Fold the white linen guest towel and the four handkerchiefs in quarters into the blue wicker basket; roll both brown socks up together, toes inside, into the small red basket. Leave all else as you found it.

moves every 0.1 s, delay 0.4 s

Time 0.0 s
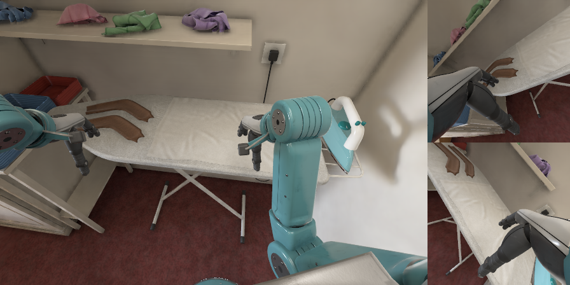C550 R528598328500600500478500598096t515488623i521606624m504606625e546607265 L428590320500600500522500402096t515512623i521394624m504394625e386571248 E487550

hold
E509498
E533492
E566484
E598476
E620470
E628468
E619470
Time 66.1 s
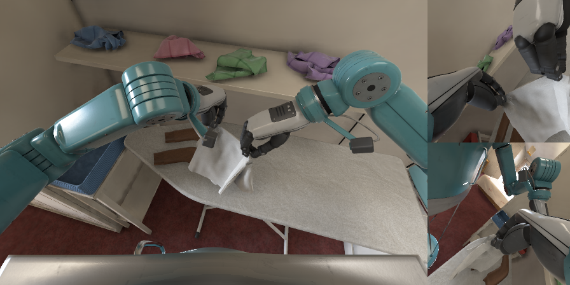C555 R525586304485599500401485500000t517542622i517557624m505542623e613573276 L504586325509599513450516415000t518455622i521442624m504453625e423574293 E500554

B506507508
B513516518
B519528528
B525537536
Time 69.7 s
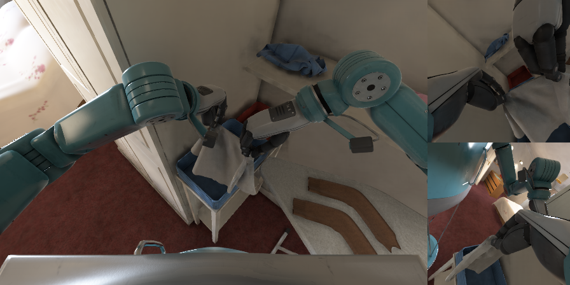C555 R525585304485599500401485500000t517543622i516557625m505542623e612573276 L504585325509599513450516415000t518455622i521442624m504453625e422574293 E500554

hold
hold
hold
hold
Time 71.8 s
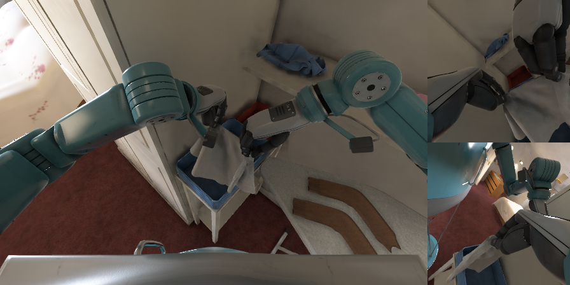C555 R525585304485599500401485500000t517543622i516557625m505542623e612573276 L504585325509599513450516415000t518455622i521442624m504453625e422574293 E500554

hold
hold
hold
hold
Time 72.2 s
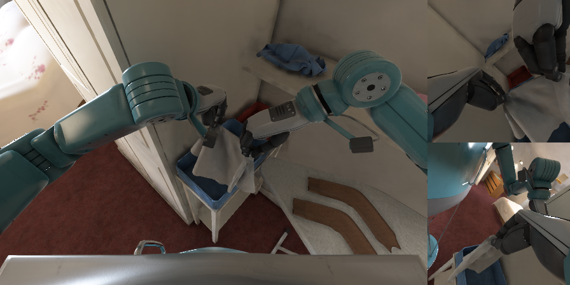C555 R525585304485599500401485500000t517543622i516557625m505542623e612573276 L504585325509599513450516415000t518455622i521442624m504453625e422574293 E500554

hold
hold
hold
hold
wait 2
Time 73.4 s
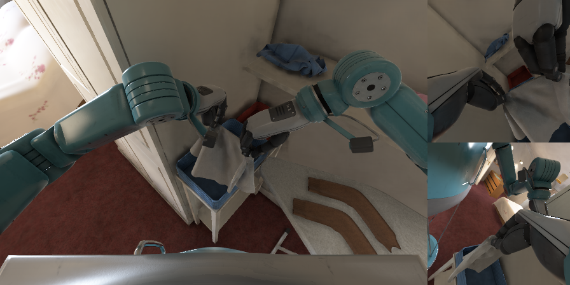C555 R525585304485599500401485500000t517543622i516557625m505542623e612573276 L504585325509599513450516415000t518455622i521442624m504453625e422574293 E500554

R481500496500500498500 L480500497498499502500
R480500496500500498500 L479501496497500502500
R480501496500500498500 L479501496497500502500
R480501496500500498500 L480500496498499502500
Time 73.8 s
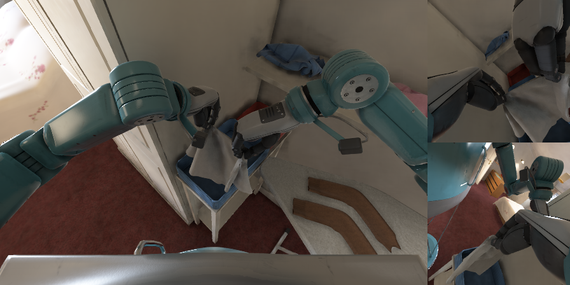C555 R520585303487599500401487500000t517543622i516557625m505542623e609574279 L499585324508599511451514414000t518455622i521442624m504453625e419574292 E500554

R480501496500500498500 L480500496498499502500
R480500496500500498500 L480501497497499502500
R480500496 L480501497497500502500
R481501496499500499500 L480501496497500503500
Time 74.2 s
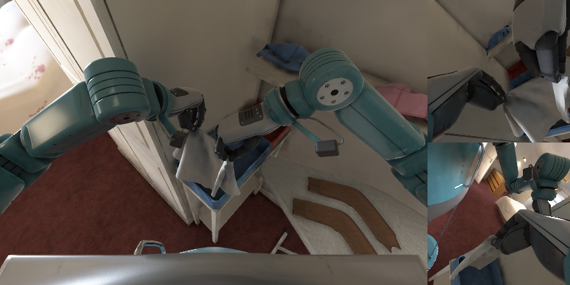C555 R512585301489599500401489499000t517543622i516557625m505542623e601575285 L491585322505600508451510413000t518455622i521442624m504453625e412573289 E500554

R481501496498500499500 L480501496496500503500
R480502497498500499500 L480502497496499503500
R480503497498500499500 L479503497496499504500
R481504497498499500500 L480504497495500504500
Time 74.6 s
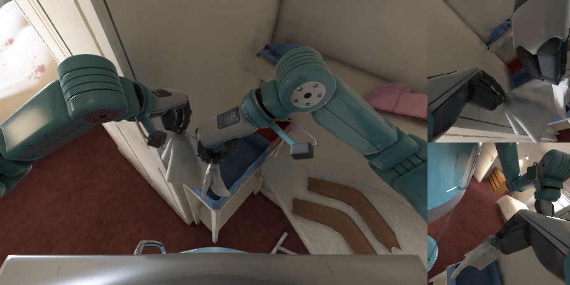C555 R504585300491600500400491499000t517543622i516557625m505542623e593575289 L483585321503600505452506412000t518455622i521442624m504453625e406572285 E500554

R481504497498499500500 L481504497495500503500
R483504497498500500500 L482504498496500503500
R485503497498500500500 L484503498497500503500
R489503498 L488502498497500503500
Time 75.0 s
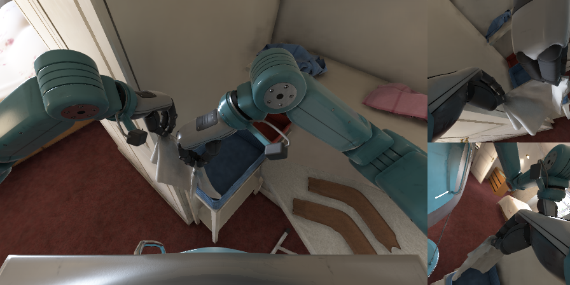C555 R496586298493600497400492499000t517543622i516557625m505542623e585575293 L475586319499600500453500412000t518455622i521442624m504453625e400570282 E500554

R492502498499500499500 L492502499
L496501500499500501500
L498501500
R500501500
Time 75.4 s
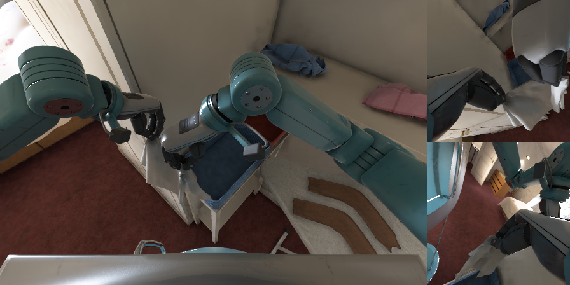C555 R488588297492599493400492498000t517543622i516557625m505542623e578576294 L467588318494600494454492412000t518455622i521442624m504453625e395568279 E500554

hold
hold
hold
hold
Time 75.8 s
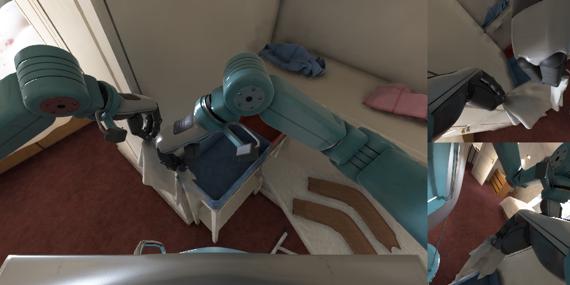C555 R486588297493599493400493498000t517543622i516557625m505542623e576576295 L465588317493600493454491412000t518455622i521442624m504453625e394567278 E500554

hold
hold
hold
hold
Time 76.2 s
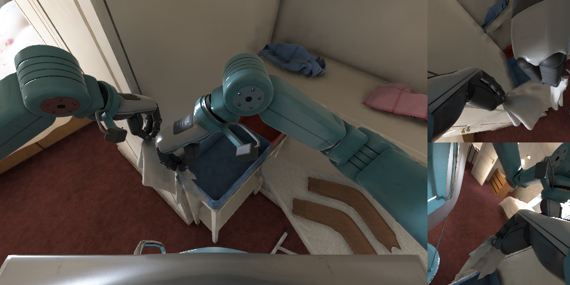C555 R486588297493599493400493498000t517543622i516557625m505542623e576576295 L465588317493600493454491412000t518455622i521442624m504453625e394567278 E500554

hold
hold
hold
hold
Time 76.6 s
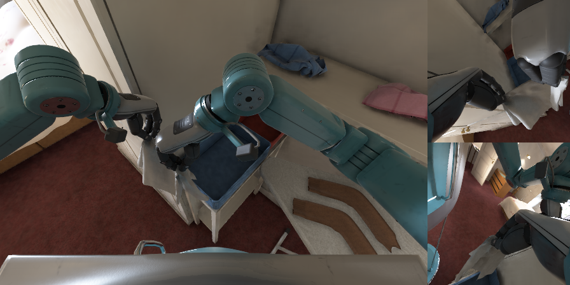C555 R486588297493599493400493498000t517543622i516557625m505542623e576576295 L465588317493600493454491412000t518455622i521442624m504453625e394567278 E500554

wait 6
R500498499 L499497500
R500490499e502488500 L499490500e501492499
R501482499e504477500 L500482500e502485498
R501478500e504472500 L500477500e503481498
R501478499e503474500 L500478500e503482498
R500481500e503476499 L499482501e502484497
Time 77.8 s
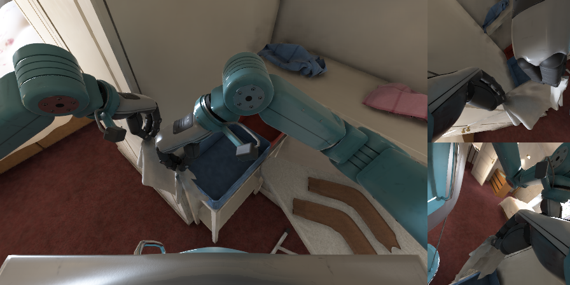C555 R486587297493599493400493498000t517543622i516557625m505542623e576576295 L465587317493600493454490412000t518455622i521442624m504453625e394568278 E500554

R500489500e503484499 L499489501e502490497
Re502494500 Le502498499
hold
hold
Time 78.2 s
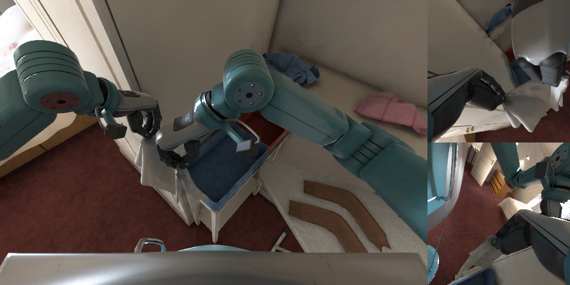C555 R486587298493600493400493498000t517543622i516557625m505542623e577573296 L465587318493600493454491412000t518455622i521442624m504453625e395569279 E500554

hold
hold
hold
R500501500 B497497496
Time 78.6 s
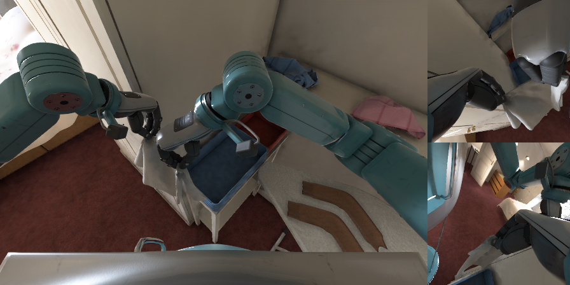C555 R486588298493599493400493498000t517543622i516557625m505542623e578573296 L465588319493600493454491412000t518455622i521442624m504453625e395570278 E500554

B491490487
B483480476
B475471464
B468463454
